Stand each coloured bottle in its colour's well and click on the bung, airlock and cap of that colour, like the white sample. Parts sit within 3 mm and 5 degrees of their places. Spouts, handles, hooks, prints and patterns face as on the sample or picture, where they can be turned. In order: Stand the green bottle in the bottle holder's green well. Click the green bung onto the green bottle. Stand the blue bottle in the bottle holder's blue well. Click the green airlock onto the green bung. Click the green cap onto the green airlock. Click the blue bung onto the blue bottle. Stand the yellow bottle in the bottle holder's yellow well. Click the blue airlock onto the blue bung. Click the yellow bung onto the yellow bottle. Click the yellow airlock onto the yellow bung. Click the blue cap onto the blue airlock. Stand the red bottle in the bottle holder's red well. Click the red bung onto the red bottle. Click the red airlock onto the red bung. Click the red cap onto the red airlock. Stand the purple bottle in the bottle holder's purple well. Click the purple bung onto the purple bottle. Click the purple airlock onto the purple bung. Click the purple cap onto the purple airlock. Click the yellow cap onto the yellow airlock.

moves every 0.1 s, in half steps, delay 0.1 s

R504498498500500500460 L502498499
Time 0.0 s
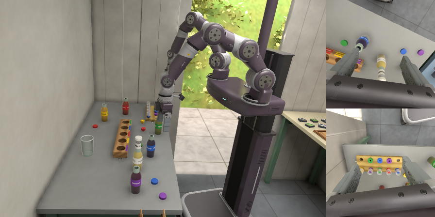C523 R525628659499600500527501404094e552511636 L512631505500600500527500404094e556520507

R509498484500500500460
R521498459499500498461
R537496433
R547496414
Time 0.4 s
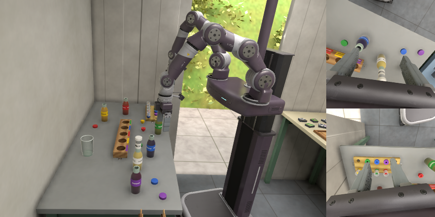C523 R529628651500600500527500404043e553509632 L512631505500600500527500404094e556520507

R552496402
R553496399
R552496402
R553498404
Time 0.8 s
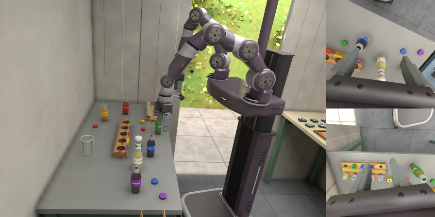C523 R539628631500600501527501404043e556504621 L512631505500600500527500404094e556520507

R546498417
R533498439e515494460 Le498500501
R520498465e514496475
R509498484e506498490
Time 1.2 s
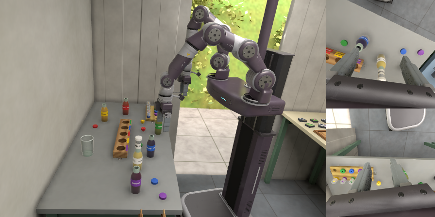C523 R546628617500600500527500404043e559502613 L512631505500600500527500404094e556520507

Re501498497
R502500499500500500500
hold
hold
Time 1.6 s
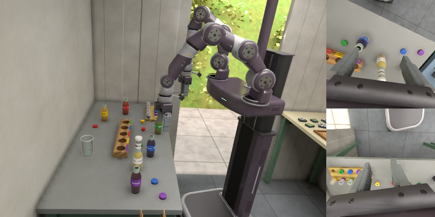C523 R547628617500600500527500404043e559502612 L512631505500600500527500404094e556520507

hold
R503498501
B501499500
B506495497
B515488491
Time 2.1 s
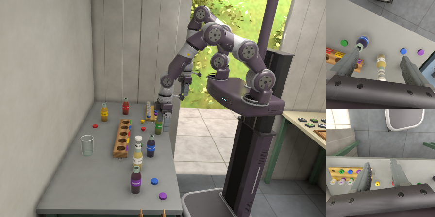C523 R547628617500600500527500404043e558502613 L511631505500600500527500404094e554520507

R496500502 L498500501 B525480485
B534473480
B541467476
B546462472
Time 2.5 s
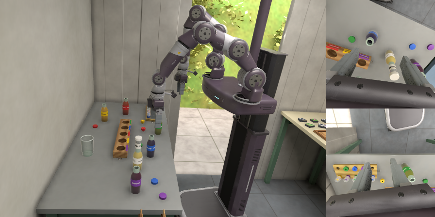C523 R536627626500600500523500403043e545502624 L496631516499600500522500403094e536520518

B549460471
B550460470
B548461471
B545463473
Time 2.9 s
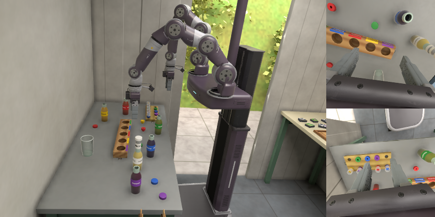C523 R516628645500600500514500401043e526502641 L467632539500600500514500401094e507520537

B539468477
B532475482
B523482487
B513490492
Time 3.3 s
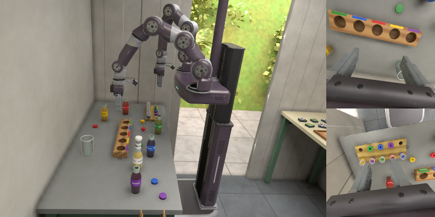C523 R503628660500600500507500400043e515502654 L447632558500600500507500400094e490519551

hold
hold
hold
hold
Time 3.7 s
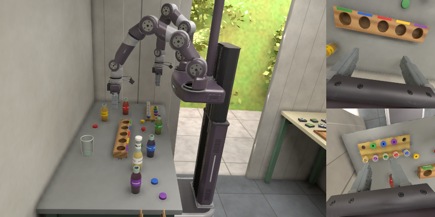C523 R503627661500600500507500400043e514502655 L446631559500600500507500400094e488519552

hold
hold
hold
hold
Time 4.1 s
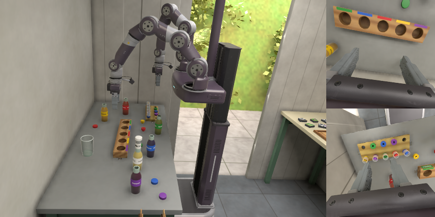C523 R502628662500600500507500400043e514502655 L445632560500600500507500400094e488520552

R503514501500492500500 L517502502500490500460
R501534506500482500500e483532516 L530506509500480500460e500498504
R501552511500474500500e468548528 L541510517500472500473e509490513
R502560512499468503500e453556543 L551512520500466500500e514490518
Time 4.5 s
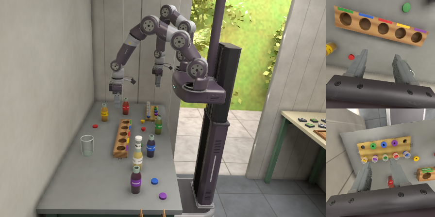C523 R502633663500600500515500401043e509509659 L449633561500600500516500401053e489518554

R502566512501466502500e450562547 L554514521500462500500e516492517
R502566512500464500500 L556514520500462500500
R502566512500464500500 L557514517500462500500
R502566512501466502500 L555512518500462500500
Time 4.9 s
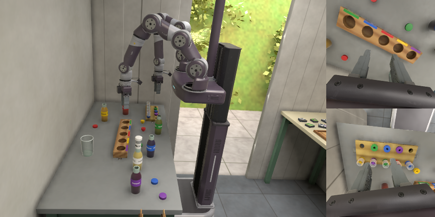C523 R502647666500600499540499409043e500523668 L460636566499600500543500410046e493517558

R502566512501466502500 L556514520500462500500
R502566512501464502500 L554514521502462499500
R502564512501466502500 L555514518502462499500
R501560511501468502500 L555512518500462500500
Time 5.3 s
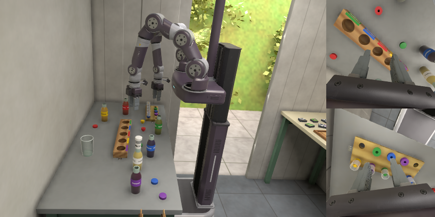C523 R502662669500600499563499422043e496538675 L472639570500600500567500426046e496517562

R501546506501474502500 L555514518500462500500
R504530503500484500500 L555514518500462500500
R503514501500492500500 L555514518502462499500
L556514520502462499500
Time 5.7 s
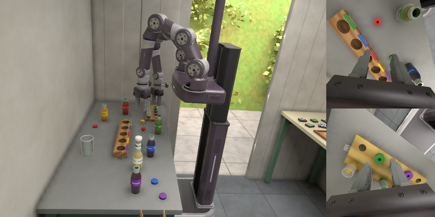C523 R502672671500600499575499434043e495546677 L483642575500600499585500447046e499517568

L556514520500464500500
L556512520500464500500
L553512519500462500500e513508538
L552514518500462500500
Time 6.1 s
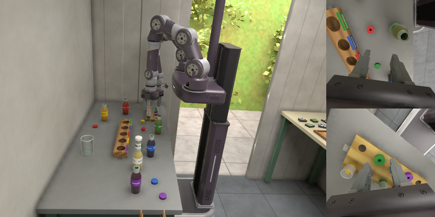C523 R502672671500600499575499434043e494546677 L495646579500600500596500473046e502519576

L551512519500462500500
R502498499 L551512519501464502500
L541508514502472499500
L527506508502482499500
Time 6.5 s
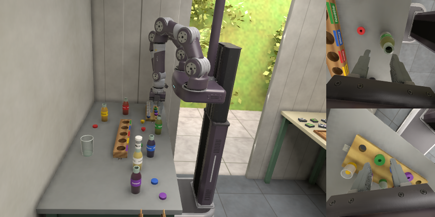C523 R502672671500600499575500434043e494546677 L506649584499600499600501500046e509522582

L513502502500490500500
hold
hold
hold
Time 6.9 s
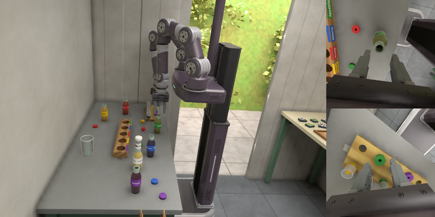C523 R502672671500600499575500434043e494546677 L508649585500600499600500507046e510522583

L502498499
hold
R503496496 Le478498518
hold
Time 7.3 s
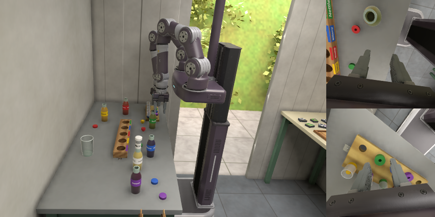C523 R502672671500600499575500434043e494546677 L508649585500600499600500507046e509522583

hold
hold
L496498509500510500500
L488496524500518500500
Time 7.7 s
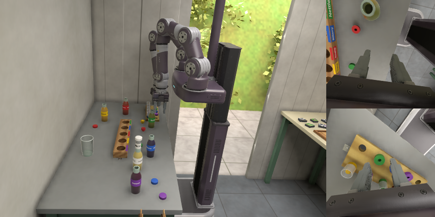C523 R502672671500600499575500434043e494546677 L508649585500600499600500506046e509522584

L481492537500526500500
L476492544502532499500
L473492548500536500500
L473490548501536502500
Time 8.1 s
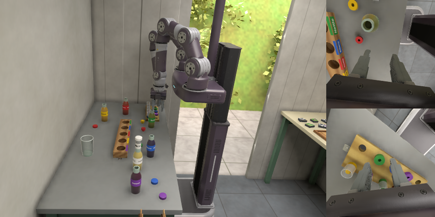C523 R502672671500600499575500434043e494546677 L504648594501600499599499485046e510522587

L474490545501534502500
L478492543500532500500
L482494534502526499500
L487496523502518499500
